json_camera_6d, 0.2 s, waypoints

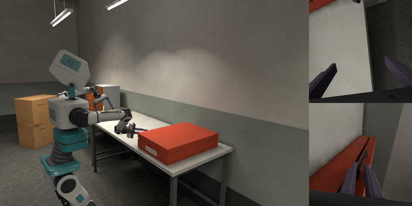R -78 260 1783, 90 14 42, 21 -97 -14, 18. L -460 88 1917, 44 86 26, -71 51 -49, 126. Base. Camera 1512, 1 -98 -19
{"right": {"position": [-0.078, 0.260, 1.783], "rotation": [-0.385, -0.211, 0.899, 0.211, -0.968, -0.137], "gripper": 0.018}, "left": {"position": [-0.460, 0.088, 1.917], "rotation": [0.552, -0.029, -0.833, -0.707, 0.514, -0.487], "gripper": 0.126}, "base": [0.000, 0.000, 0.000]}

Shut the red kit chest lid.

{"right": {"position": [-0.078, 0.266, 1.785], "rotation": [-0.385, -0.194, 0.902, 0.208, -0.971, -0.120], "gripper": 0.022}, "left": {"position": [-0.460, 0.087, 1.916], "rotation": [0.552, -0.029, -0.833, -0.707, 0.514, -0.486], "gripper": 0.126}, "base": [0.000, 0.000, 0.000]}
